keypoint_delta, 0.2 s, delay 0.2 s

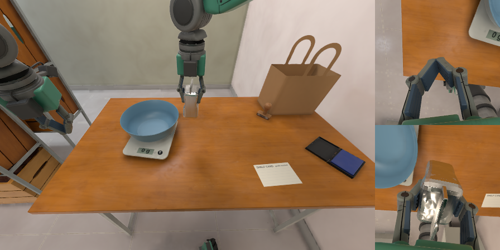R 12 236 385, 1 100 0, 99 -1 -11, 33. L -318 254 264, -5 99 15, 94 0 34, 0. Base. Head -10 42. Camera 433, 0 67 74, 100 0 0

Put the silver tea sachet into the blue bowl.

R405500524501499493493500509 L499500500501500500501500500 B500500500
